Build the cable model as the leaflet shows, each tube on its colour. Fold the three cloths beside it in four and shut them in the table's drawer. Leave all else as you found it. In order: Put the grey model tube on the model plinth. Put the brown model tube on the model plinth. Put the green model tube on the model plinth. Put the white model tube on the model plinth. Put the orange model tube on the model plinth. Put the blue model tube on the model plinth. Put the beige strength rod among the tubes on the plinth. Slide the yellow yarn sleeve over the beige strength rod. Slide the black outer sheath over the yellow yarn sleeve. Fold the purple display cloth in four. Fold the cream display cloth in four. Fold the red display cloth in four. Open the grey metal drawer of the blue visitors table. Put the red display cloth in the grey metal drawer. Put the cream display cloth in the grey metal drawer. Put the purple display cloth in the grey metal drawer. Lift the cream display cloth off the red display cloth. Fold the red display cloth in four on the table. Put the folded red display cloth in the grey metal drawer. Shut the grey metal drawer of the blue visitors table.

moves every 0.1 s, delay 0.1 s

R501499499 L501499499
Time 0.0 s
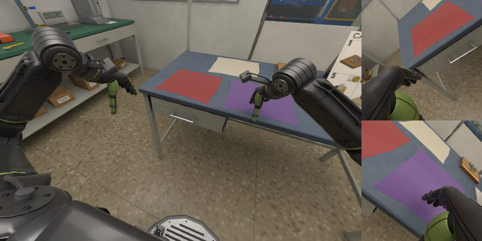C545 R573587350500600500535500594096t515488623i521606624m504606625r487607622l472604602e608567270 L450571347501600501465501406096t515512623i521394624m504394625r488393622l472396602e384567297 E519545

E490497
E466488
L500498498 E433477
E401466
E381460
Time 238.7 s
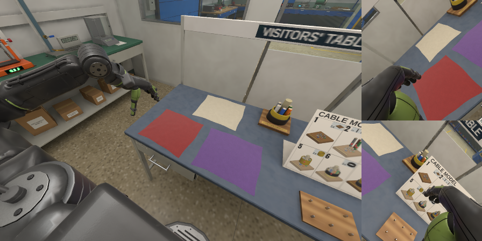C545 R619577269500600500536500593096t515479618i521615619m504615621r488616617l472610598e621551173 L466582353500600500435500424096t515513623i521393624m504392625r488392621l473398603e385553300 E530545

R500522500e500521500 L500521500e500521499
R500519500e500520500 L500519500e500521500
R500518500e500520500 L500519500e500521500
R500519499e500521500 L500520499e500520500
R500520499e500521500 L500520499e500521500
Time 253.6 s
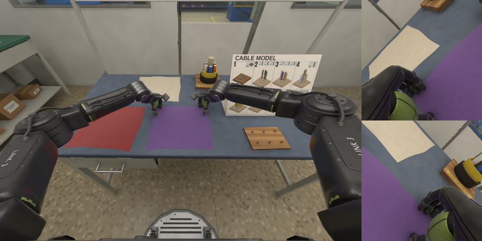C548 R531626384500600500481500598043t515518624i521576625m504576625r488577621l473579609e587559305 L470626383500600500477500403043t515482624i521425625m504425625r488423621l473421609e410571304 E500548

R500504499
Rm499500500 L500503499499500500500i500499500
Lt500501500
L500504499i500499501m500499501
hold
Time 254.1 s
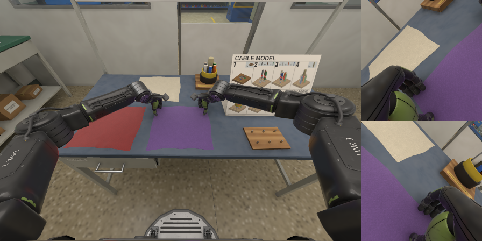C548 R531626384500600500481500598044t515517624i521576625m504576625r488577621l473579609e586559306 L470626384500600501478501403043t515483624i521425626m504424625r488423621l473421609e410571305 E500548

Li500498501
Rt501504500i500498500m500499500r500494500l500494500 Lt500496500i500501500m500501500r500507500l500507500
R500503499t501512498i500494499m500497499 L499504498t501487498i500506499m500503499
Rt502520496i500490499m500495499 Lt501480496i500510498m500505499
Rt502520495i500490498m500495499r500497500l500498500 L500503498m500505499r500503500l500503500
Rt501518495i500490498m500494499r500497500l500497500 Lt501487496i500509498m500506499r500503500l500503500
Rt500507499i500493499m500495500r500496500l500495500 L499503497t499512503i500496501m500499501r500498500l500498500
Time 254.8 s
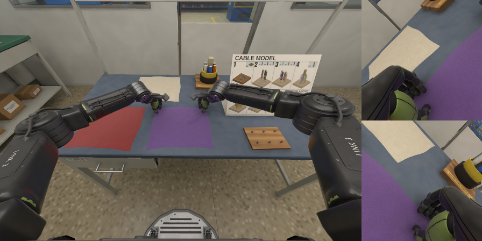C548 R530626384500600500481500598017t517537620i521567624m504570624r488570621l473573609e586559306 L470626384500600500477501403018t516464621i521433624m504430624r488430621l472428609e410571304 E500548

R502502497t500504500i500494500m500496500r500495500l500495500 Lt499511504i500496502r500503500l500503500
R502502498t500499501i500497500m500497500r500495500l500495500 Lt499512504i500496502m500499502r500499500l500499500
R501503499t499496502i500499501m500498501r500495500l500496500 Lt500503501i500496501m500498501r500504500l500504500
Rt499494503r500496500l500496500 Lt500496499i500500501m500501500r500503500l500503500
R501504498t499493503i500502501 Lt500493499i500502500m500501500l500504500
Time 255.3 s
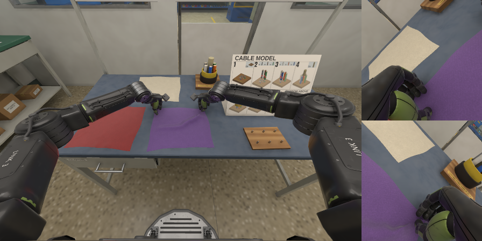C548 R530627384500600500481499598008t516540621i521561624m504564624r488563621l473565609e586559306 L470626383500600501477501403027t515473624i521432625m504431625r488432622l472430609e410571305 E500548

Rr500497500l500497500 Lt500495499i500501500
R502504498t500496501r499499500l500499500 Lt501492498i500504499m500502500r500501500
Rt499494501i500503501m500501501r499502500l500502500 Lt501488496i499507498m500504499r500502500l500501500
Rt499492502i500503502m500500501r500504500l500504500 Lt500504502i500503501m500504501r500501500l501500500
Rt499492502i500503502 Lt500503501i500499500m500500501r500501500l500501500
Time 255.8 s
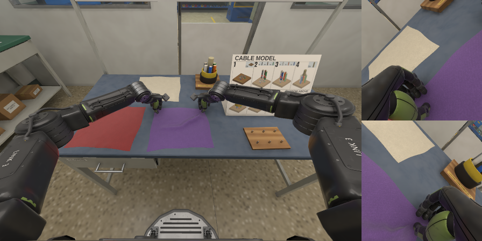C548 R530626384500600500481499598013t515535623i521562624m504564624r487562621l472564609e586559306 L470626384500600501477501403010t516461621i521437624m504434624r488436621l472434609e410571305 E500548

R502504498t500498501i500503501m500501501r500498500l500498500 Lt500495499i500503499m500502500r500502500l500502500
R502504498t501506499i499500500m500499500r500496500l500496500 Lt499505501i500499500m500501500r500499500l500499500
Rt501512497i500497499m500498499 L499504499t499503501i500498501m500500501r500502500l500502500
R502503499t502518494i499493497m500496498 Lt500496499i500503500m500501500r500502500l500502500
R502503499i500492498m500496499r500499500l500499500 Lt500502501i500500501m500502501r500501500l500502500
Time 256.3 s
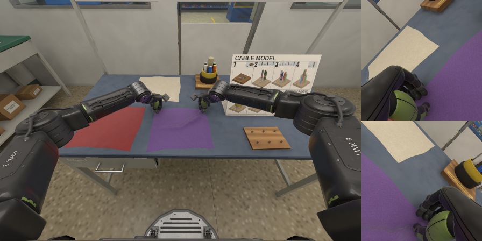C548 R530626384500600500481500598007t516540622i521561624m504562624r488560621l472562609e586559306 L470626384500600501477501403014t515466623i521437624m504437624r488437622l472435609e410571305 E500548

Rt501507498i500495499r500499500l500499500 Lt500500501i500498501m500499501r500502500l500502500
Rt500503499m500498500 Lt501492498i500504500m500502500r500502500l500502500
R501503498t499501501i500498500r500498500l500498500 Lt502480492i499509497m500505498r500503500l500503500
Rt500506498i499496499m500497500 Lt503475489i499513496m500508498
Ri499495499m500497500r500498500l500498500 Lt502483492r500502500l500502500
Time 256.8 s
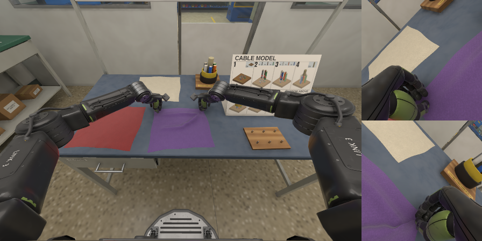C548 R530627384500600500481500598000t517546620i521557624m504560624r488558621l472560609e586559306 L470626384500600500477501403000t516453619i521443623m504441623r488441622l472439609e410571305 E500548

R502504498t500506498m500497500r500498500l500498500 Lt499514505i500498502m500499502r500499500l500499500
Rt500502500i500497499r500498500 Lt500508504i500499501r500502500l500502500
Rt501508496i500493497m500497499r500498500l500498500 Lt500512505i500499502m500499502l501501500
R502504499t502509496i500493498r500498500 Lt500502501i500499500m500499500r500504500l501504500
Lt501492497i500503499m500502499
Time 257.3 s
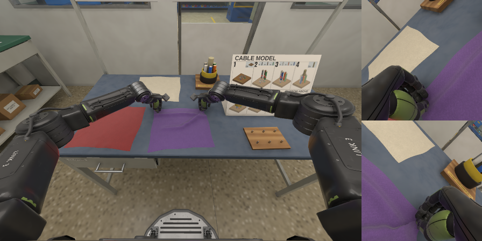C548 R530627384500600501481499598000t515548620i521556624m504556623r488556621l472557609e586559306 L470626384501600501477501403003t515461623i521443625m504443625r488443622l472441609e410571305 E500548

Rt502507497 Lt500500501i500499500m500499500r500503500l500504500
Rt502506498l500499500 Lt500496499i500502500m500501500l500502500
Rt501505498i499495498 L498504498t501492497i500505499m500502500
R502503498t501504499i499495499r500499500 Lt501487494i500507498m500503499
Rt501504499i500496499m500500501 Lt501491497i500505499r500501500
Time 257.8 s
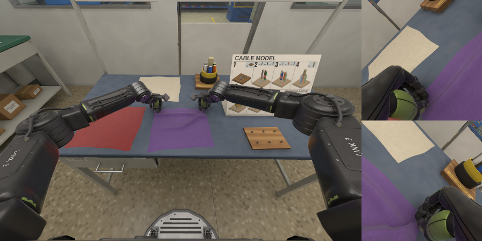C548 R530627384500600501481499598000t515548620i521556624m504555623r488554621l472556609e586559306 L470626384501600500477501403000t516456622i521444624m504444624r488446622l473444609e410571305 E500548

Rt502512495i500491497m501498500 Lt502485493i499509496m500504498l500501500
R502504499t504521489i499486494m501495498l501499500 Lt500505503i500501501m500501502r500504500l500505500
Rt504521488i499485494m501494497r500499500 Lt500504503m500501502r500505500
Li500501501m500502502l500505500
Rm500495498l500499500 Lt500499502i500503501m500504501r500504500
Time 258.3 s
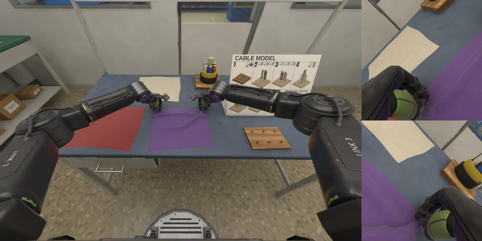C548 R530626384500600500481499598000t514551620i522555624m505554623r488553621l473555609e586559306 L470626384501600501477501403000t515457624i521445625m504447625r488450622l472449609e410571305 E500548

Rt504518490 L499504498t500497500i500504500m500504500
Rm500495498 Lt500496500i500505500m500505500
Rr500499500 Li499506498
R501503498l500499500 Li499506498
Rt504518490i497485494 L498504498t502483495i499510497m500506498
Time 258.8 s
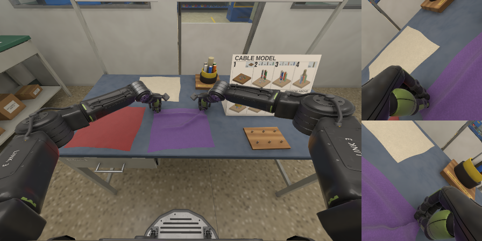C548 R530626385500600501481499598000t515552619i523555624m504553623r488553621l473554609e586559306 L470625384500600501477501403000t515457625i522448626m504451626r488453622l472451609e410571305 E500548

L498504498t503471488i498516494m501508496
Lt505462480i497521490m501510494
R502504498m500494498 Lt505464481
Ri499484493 Li498522490
R500499500500500500500t501493505i500497501m500498502r500495500l500495500 L501499500500500500500
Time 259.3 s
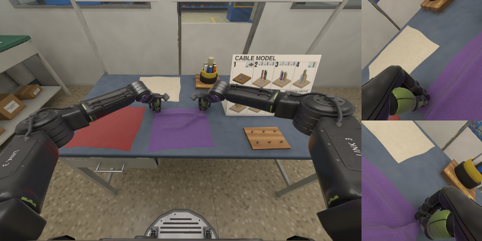C548 R530626384500600500481499598000t514552620i521555625m504553624r488552621l472553609e587559306 L470625384500600500478500403000t516453625i523448626m507453625r488453622l472451609e410571305 E500548

Rm500498502
Ri498496500m500497501
Rt500500502i499493499m500495500
Rt501503499i499494498m500498499
Rt503515493i499487495m501494497
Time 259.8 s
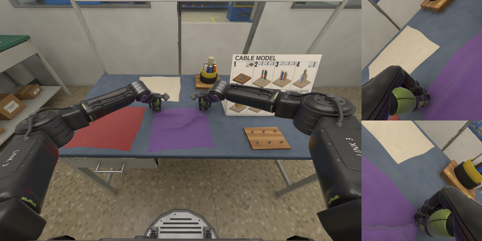C548 R530626384499600501481499598000t514546625i522554627m504550626r488547621l472549609e586559305 L470625384500600500478500403000t516453625i522447626m507453625r488453622l472451609e410571304 E500548

Rt504529485i497478491m501489494
Rt505532484i497476490m501488494
hold
hold
Rt507530484i497480490m503489495
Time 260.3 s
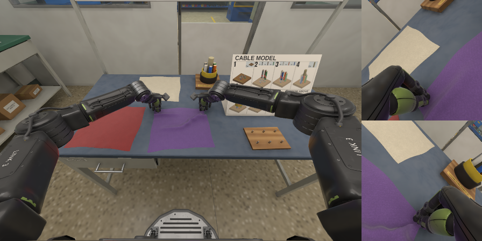C548 R530626384500600500481499598000t513551623i522550625m502549625r488547621l472549609e586559305 L470625383500600500478500403000t516453625i522447626m507453625r488453622l472451609e410571304 E500548

Ri497480490
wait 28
Ri497481491 Li496522490
Rt505524487i497484492m500490494r500502500l500502500 L500500499t503472486i497519492m498507496r499498500l500498500
Rt503504497i499499499m500502498r500508500l499508501 Lt500492496i498505497m498497499r499490501l499493500
Rt501486501i500512501m499511499r499520502l499515501 L500501499t499514500i498491499m498486500r500485501l498485501
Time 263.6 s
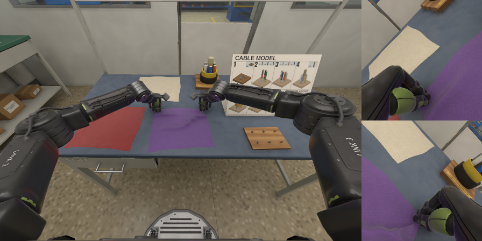C548 R530626384500600500481500598000t514551623i522550626m505550626r488547621l472549609e586559305 L470625384500600500478500403000t516453624i523448626m507453625r488453622l472451609e410571304 E500548

Rt501481502i499512500m500515500r500515501l500515500 Lt500516500i500491499m499485500r500484500l500484500
R500501499t502482502i498516499m500513501r500508499 Li500486500m499488501l501490500
Rt501482502i498515499r501504499l501506499 L500501499t499512501i499487500m499491501r500494499l501494499
Rt500489500i498512499m500504500l501504499 Lt499509501i499488500l501497499
Rt500490501i499503500r500503500 Lt499507500m499495500
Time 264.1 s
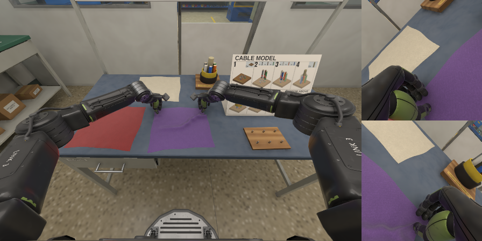C548 R530626384500600501481499598018t515533624i521568624m504564625r488565621l472566609e586559306 L470626384500600501478501403018t515468624i521434625m505437625r487435622l472433609e410571305 E500548

Rt500492501i500497501m499503500 Lt499507500i500495500
Rt500499500i501503501m500501500r500499500l500499500 Lt500507500i500498500
Rt501508499i501501500m500498500 Lt500501500i500496500r500502500l500502500
Rt501515497i500499499m500496499 Lt501492499i500501500m500501500
Rt502517496i500495499m500495499r500499500 Lt501485497i500505500m500503500
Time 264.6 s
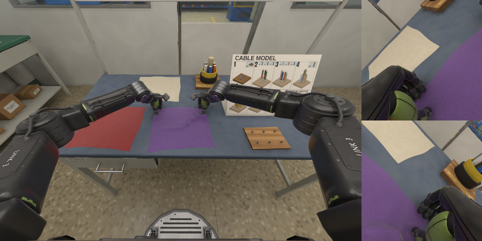C548 R530626384500600500481500598022t515531623i521570625m504565625r488565622l473567609e586559306 L470626384500600500478500403026t515472624i520428624m504434625r487435621l473432609e410571305 E500548

Rt501512496i500495499l500499500 Lt501483495i500508499m500504499
R500500499t500504499i500497500r500498500l500498500 Lt501488496
R500501499t499498501i500500501r500498500 L499501498t499512503i501502501m500497501r500498500l500498500
Rt499494503i500502501m500500501r500498500l500498500
Rt499493503i500503501r500498500 Lt499516504i501498502m500494502r500497500l500497500
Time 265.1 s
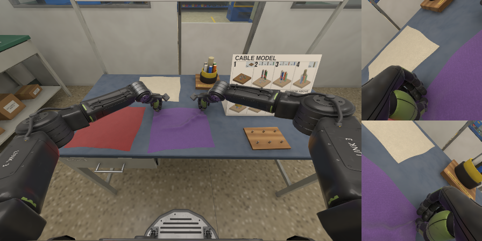C548 R530626384499600501481499598005t516543621i521565624m504561624r488563622l473565609e586559305 L470626383500600501477501403011t516462622i521435624m504436624r487435621l473433609e410571304 E500548

R500500499t499493502i500504501m500502501r500501500l500501501 L500502499t500518501i500485501m501483501r500489500l500489500
Rt500487502i500507501m500508501r500507500l499508501 Li500483501m501482500r500489500
R500500499t500480502i500510501m500514501r500513500l500513500 Lt500511500i500482500m501482500r500490500l500491500
Rt500480501i500510500m500514500r500513500l501512500 L500502499i500488499
R501500499t500482500i501508500m500512500r500509500l501509499 L500501499
